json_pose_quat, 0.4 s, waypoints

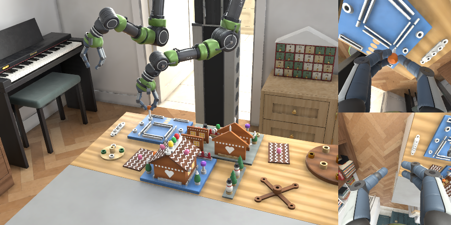R 500 -408 322, 19 -8 -98, -23 96 -13, 29, tips 0 -24 145, 12 23 146, -12 23 146. L 465 -153 121, 0 1 -100, 52 -86 -1, 12, tips 0 14 145, 12 -14 146, -12 -17 147. Base. Camera 1863 635 951, -79 -39 -48, -41 91 -7
{"right": {"position": [0.500, -0.408, 0.322], "rotation": [0.090, -0.122, 0.987, -0.054], "gripper": 0.029, "thumb": [0.000, -0.024, 0.145], "index": [0.012, 0.023, 0.146], "middle": [-0.012, 0.023, 0.146]}, "left": {"position": [0.465, -0.153, 0.121], "rotation": [0.005, -0.964, -0.268, 0.001], "gripper": 0.012, "thumb": [0.000, 0.014, 0.145], "index": [0.012, -0.014, 0.146], "middle": [-0.012, -0.017, 0.147]}, "base": [0.000, 0.000, 0.000]}

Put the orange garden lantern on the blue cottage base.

{"right": {"position": [0.500, -0.408, 0.321], "gripper": 0.030}, "left": {"position": [0.471, -0.199, 0.089], "rotation": [0.001, -0.967, -0.255, 0.002], "gripper": 0.000, "thumb": [0.000, 0.004, 0.141], "index": [0.012, -0.008, 0.144], "middle": [-0.012, -0.007, 0.143]}}
